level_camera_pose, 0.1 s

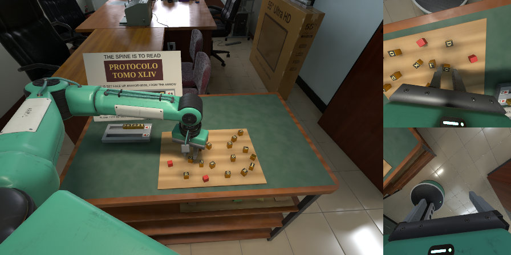R 522 278 61, 0 100 0, 91 0 -42, 110. L -6 544 407, -1 100 0, -95 0 31, 26. Base. Head 25 45. Camera 603, 0 71 71, 100 0 0
R631570265500600500591500458110 L499636352499600500405500531026 B500500500 E500500

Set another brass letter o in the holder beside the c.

L498640351499600500405499530026
